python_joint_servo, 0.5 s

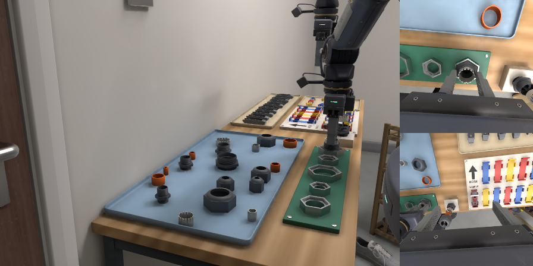R joints 4 3 -16 95 -19 75 -16, 372 -404 1055, 1 0 -100, 0 -100 0, 110. L joints -58 57 -1 90 -12 51 67, 304 -187 876, 0 0 -100, 0 -100 0, 41. Torso joints 490. Base. Camera 240 806 1164, 39 -88 -28, -91 -41 -1
right.servo_j([0.075, 0.053, -0.271, 1.662, -0.324, 1.310, -0.281])
right.gripper.move(0.110)
left.servo_j([-1.019, 0.995, -0.019, 1.570, -0.218, 0.884, 1.173])
left.gripper.move(0.041)
torso.move(0.490)
base.move(0.000, 0.000, 0.000)

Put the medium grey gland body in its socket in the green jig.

left.servo_j([-0.908, 0.960, -0.049, 1.470, -0.215, 0.994, 1.087])
left.gripper.move(0.044)
